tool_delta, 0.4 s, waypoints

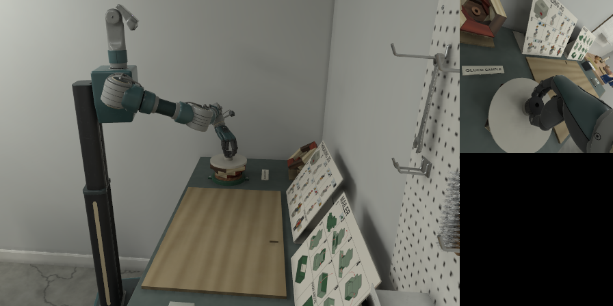R -3 646 1745, 1 100 1, 61 0 -79, 36, tips 9 20 124, 24 69 125, 6 72 125, -10 40 60, -21 40 55. Base. Camera 1648, 0 35 94, 100 0 0

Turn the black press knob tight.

R498500500499499520485t513528493i498488497m499487496r500501497l500500498 B500499500
